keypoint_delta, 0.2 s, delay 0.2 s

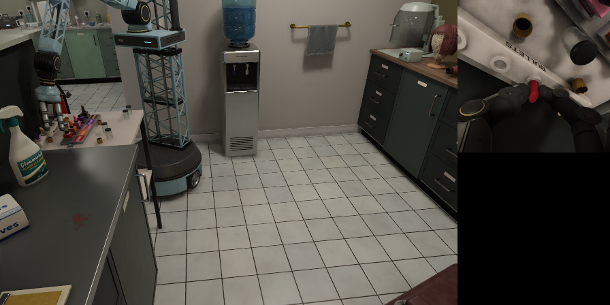R -854 573 1294, -18 95 -26, 69 -7 -72, 6, tips 0 -17 175, 30 116 164, 0 13 177, -30 121 160. Base. Camera 1486, -1 50 87, 100 2 0

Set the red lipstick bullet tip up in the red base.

R525472485504500496495501504t500526487i500493505m500461476r500487509
